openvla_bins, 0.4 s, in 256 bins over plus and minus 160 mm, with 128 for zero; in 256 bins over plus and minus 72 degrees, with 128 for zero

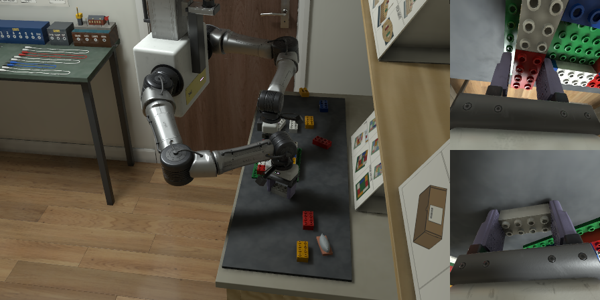R 184 129 1692, 4 82 58, -82 -31 48, 62. L 166 -26 1869, 4 82 58, -18 57 -80, 37. Base. Camera 1119, -3 -81 -58

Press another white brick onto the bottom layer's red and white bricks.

128 122 124 128 128 128 145 128 124 124 128 128 128 123 128 128 128
